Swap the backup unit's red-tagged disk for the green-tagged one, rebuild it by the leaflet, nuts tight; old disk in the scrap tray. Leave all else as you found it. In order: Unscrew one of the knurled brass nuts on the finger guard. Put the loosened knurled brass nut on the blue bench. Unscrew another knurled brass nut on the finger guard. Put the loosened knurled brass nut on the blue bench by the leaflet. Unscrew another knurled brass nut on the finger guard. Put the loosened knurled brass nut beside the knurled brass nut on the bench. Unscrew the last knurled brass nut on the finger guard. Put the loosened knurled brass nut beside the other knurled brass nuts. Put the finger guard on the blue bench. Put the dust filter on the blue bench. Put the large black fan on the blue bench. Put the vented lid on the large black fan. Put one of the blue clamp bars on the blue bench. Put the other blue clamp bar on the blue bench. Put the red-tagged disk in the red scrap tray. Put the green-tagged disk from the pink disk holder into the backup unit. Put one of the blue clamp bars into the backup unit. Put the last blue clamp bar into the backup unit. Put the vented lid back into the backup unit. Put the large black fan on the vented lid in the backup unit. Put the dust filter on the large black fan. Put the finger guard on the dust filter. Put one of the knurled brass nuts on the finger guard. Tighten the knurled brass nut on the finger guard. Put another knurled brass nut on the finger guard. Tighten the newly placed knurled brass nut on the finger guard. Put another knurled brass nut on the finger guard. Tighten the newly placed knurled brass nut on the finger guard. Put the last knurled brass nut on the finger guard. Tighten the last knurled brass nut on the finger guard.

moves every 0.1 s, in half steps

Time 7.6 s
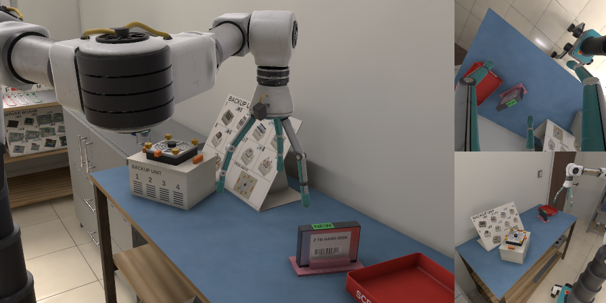C520 R521591453500600500436500577175t500404700i583548700m417548700e471524376

R496496501
hold
Re498506499
Re500516498
R496496501e500528498
Re500536500
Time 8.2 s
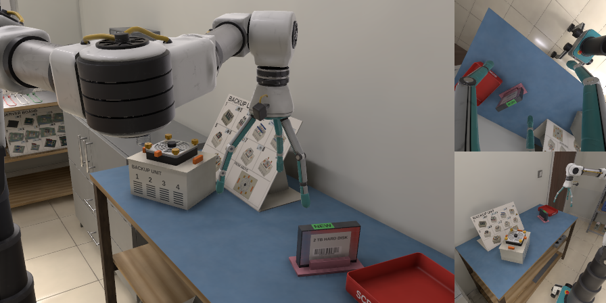C520 R521591453500600500436500577175t500404700i583548700m417548700e471526377

Re500542502
Re502544501
Re503546503
Re503544503
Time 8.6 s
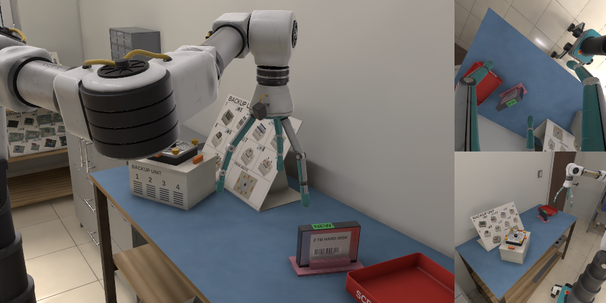C520 R521591453500600500436500577175t500404700i583548700m417548700e472533377

R498498500e503540503
Re502530501
R496500501e500520500
R496498501e500512498
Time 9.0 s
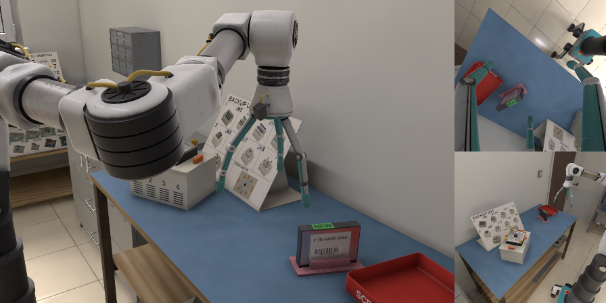C520 R522591453500600500436500577175t500404700i583548700m417548700e473538378

hold
hold
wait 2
R496498501
R496500507500504500500
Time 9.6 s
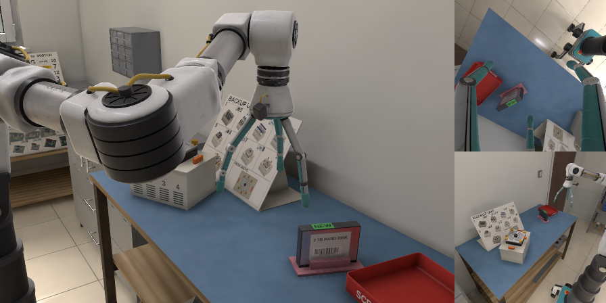C520 R521591453500600500436500577175t500404700i583548700m417548700e473539378

R494502518500510500500
R492504531502518501500
R491506544502526501500
R488506557503534503500e523514527
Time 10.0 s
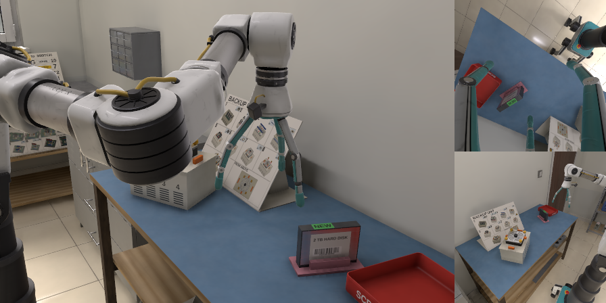C520 R521592458499600501444499583175t500404700i583548700m417548700e475541380

R485508570503540503500e531514540
R482506583503546505500e535514547
R478506592501552506500e539516556
R474504600501556506500e541514564
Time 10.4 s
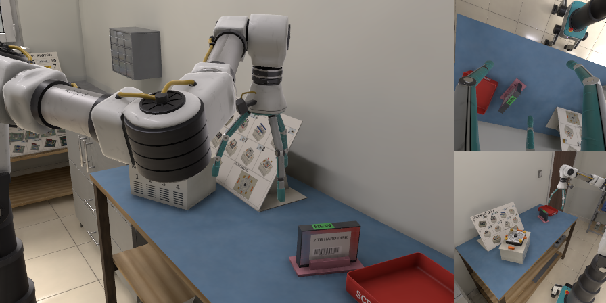C520 R518594471497600503468496595175t500404700i583548700m417548700e481543388

R469504605499560504500e540516568
R464500610499562504500e539512572
R459498612499564504500e538510577
R457494612499566502500e537502581
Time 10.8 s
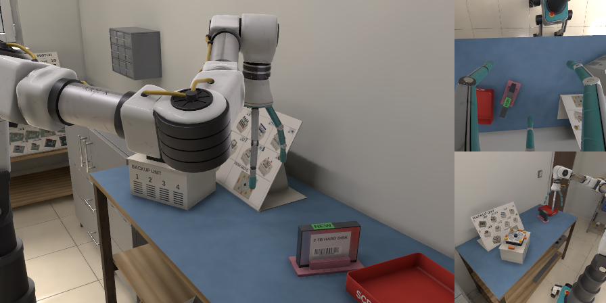C520 R514595487495600503498497600175t500404700i583548700m417548700e488545401

R454492609496566501500e536496582
R453488605496564501500e532492583
R451486599496562499500e527490580
R451486591498558499500e521488575
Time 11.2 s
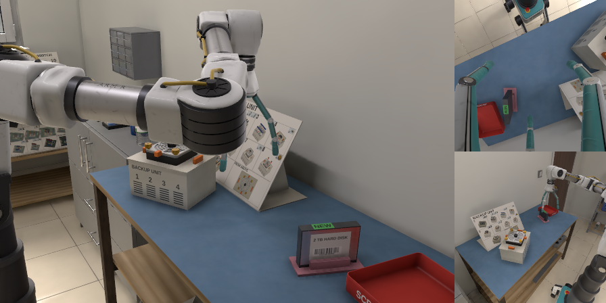C520 R506593506496600502538500593175t500404700i583548700m417548700e494544416

R453486582497554497500e517490574
R457486573497550497500e513490567
R461486564497544497500e511488557
R465488555497538497500e508488547
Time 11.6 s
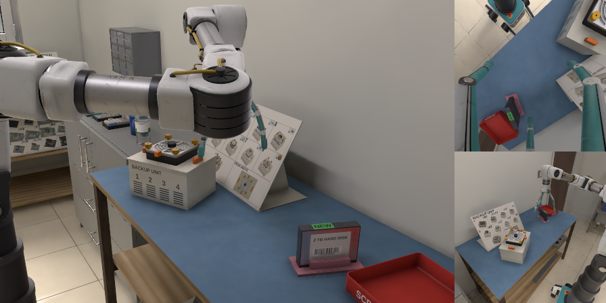C520 R500592517498600501559501580175t500404700i583548700m417548700e496542428

R470490543499530496500e506488538
R475492531499524496500
R483494521500516498500
hold
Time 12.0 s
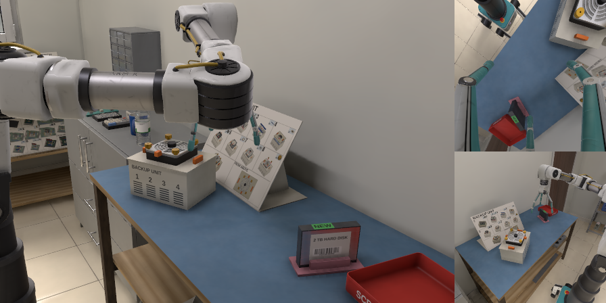C520 R496590523500600500572500570175t500404700i583548700m417548700e497540434

hold
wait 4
R494496500
R494494500
hold
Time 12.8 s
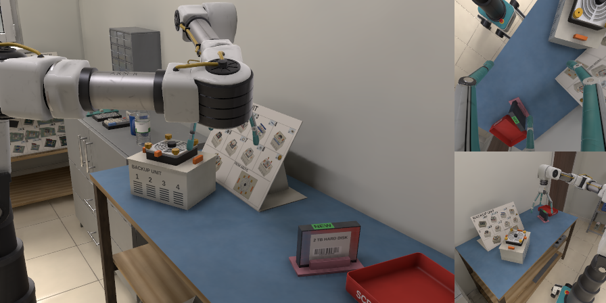C520 R496590523500600500572500569175t500404700i583548700m417548700e497540435

hold
hold
hold
B500504499
B501514497
